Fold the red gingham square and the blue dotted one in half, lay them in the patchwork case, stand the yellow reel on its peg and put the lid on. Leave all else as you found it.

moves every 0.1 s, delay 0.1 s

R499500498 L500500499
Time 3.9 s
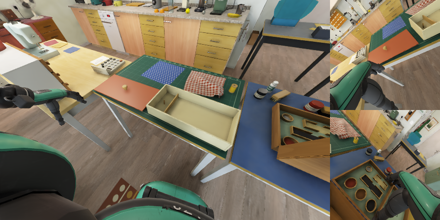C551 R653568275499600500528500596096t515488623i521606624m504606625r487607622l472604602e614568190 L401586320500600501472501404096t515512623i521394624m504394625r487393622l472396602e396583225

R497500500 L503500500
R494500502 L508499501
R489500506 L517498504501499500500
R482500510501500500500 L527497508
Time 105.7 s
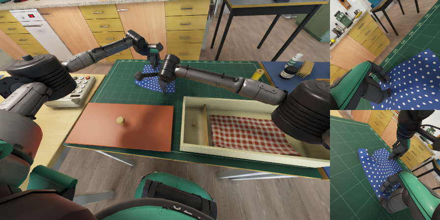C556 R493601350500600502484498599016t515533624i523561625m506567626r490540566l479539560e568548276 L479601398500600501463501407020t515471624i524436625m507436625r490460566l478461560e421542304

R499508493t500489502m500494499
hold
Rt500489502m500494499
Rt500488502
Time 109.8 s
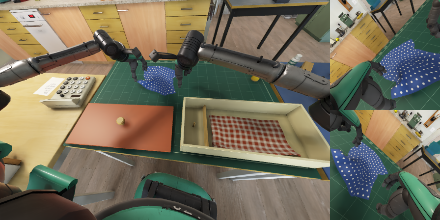C556 R512588349500600498503502600044t515517624i524576625m506576625r490540566l479539560e581542273 L462591368500600499461499408076t515499624i523408625m507407625r490460566l478461560e391536284

L502502497
L502503496
L502505497
L502508497
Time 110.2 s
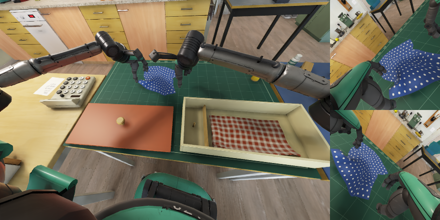C556 R512588349500600498503502600044t515517624i524576625m506576625r490540566l479539560e581542273 L463592367500600499461499408076t515499624i523408625m507407625r490460566l478461560e392536285

L501511498
L500513498
L499513499
L500512498
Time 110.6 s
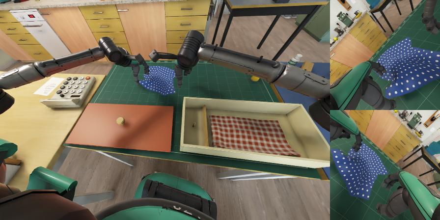C556 R512588349500600498503502600044t515517624i524576625m506576625r490540566l479539560e581542273 L464596367500600499461499408076t515499624i523408625m507407625r490460566l478461560e392538285

L500510499
L500507499
L500504499
hold
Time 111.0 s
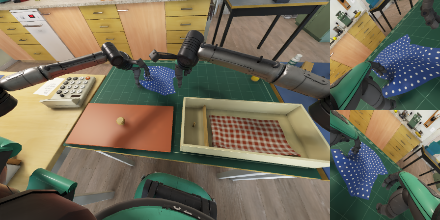C556 R512588349500600498503502600044t515517624i524576625m506576625r490540566l479539560e581542272 L464600367500600499461499408076t515499624i523408625m507407625r490460566l478461560e392539285

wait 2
Lt500495500i500505500m500505500
hold
Lt500495500i500505500m500505500
Lt500495500i500505500m500505500
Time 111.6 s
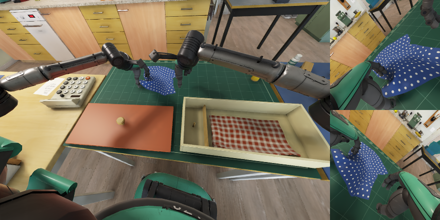C556 R512588349500600498503502600044t515517624i524576625m506576625r490540566l479539560e581542273 L464600367500600499461499408069t515495624i523411625m507411625r490460566l478461560e392539285

Li500505500m500505500
Lt500496500i500505500m500505500
Lt500496500i500505500m500505500
Lt500496500i500505500m500505500
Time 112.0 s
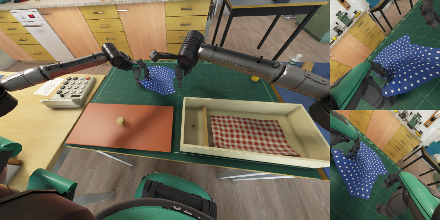C556 R512588349500600498503502600044t515517624i524576625m506576625r490540566l479539560e581542273 L464600367500600499461499408058t515490624i523417625m507417625r490460566l478461560e392539285

Lt500496500i500505500m500505500
Lt500496500i500505500m500505500
Lt500496500i500505500m500505500
Lt500496500i500505500m500505500
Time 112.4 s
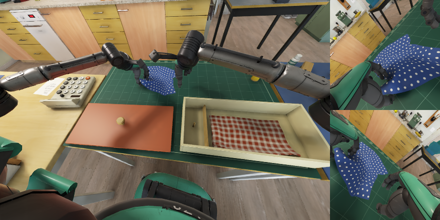C556 R512588349500600498503502600044t515517624i524576625m506576625r490540566l479539560e581542273 L464600367500600499461499408046t515485624i523424625m507424625r490460566l478461560e392539285

Lt500496500i500505500m500505500
Lt500496500i500505500m500505500
Lt500496500i500505500m500505500
Lt500495500i500505500m500505500
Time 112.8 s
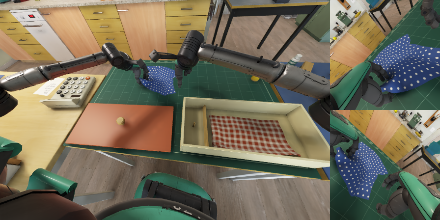C556 R512588349500600498503502600044t515517624i524576625m506576625r490540566l479539560e581542273 L464600367500600499461499408035t515480624i523430625m507430625r490460566l478461560e392539285

Lt500495500i500505500m500505500
Lt500495500i500505500m500505500
Lt500495500i500505500m500505500
Lt500495500i500505500m500505500
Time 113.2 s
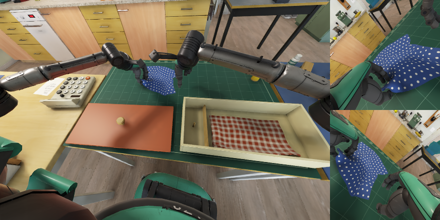C556 R512588349500600498503502600044t515517624i524576625m506576625r490540566l479539560e581542273 L464600367500600499461499408023t515475625i523437625m507436625r490460566l478461560e392539285

Lt500495500i500505500m500505500
Lt500495500i500505500m500505500
Lt500495500i500505500m500505500
Lt500495500i500506500m500505500
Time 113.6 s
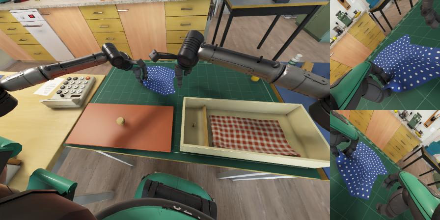C556 R512588349500600498503502600044t515517624i524576625m506576625r490540566l479539560e581542273 L464600367500600499461499408011t515469625i523443626m507443625r490460566l478461560e392539285

Lt500495500i500506500m500505500
Lt500495500i500506499m500506500
Lt499495500i500505499m500506500
Lt500493499
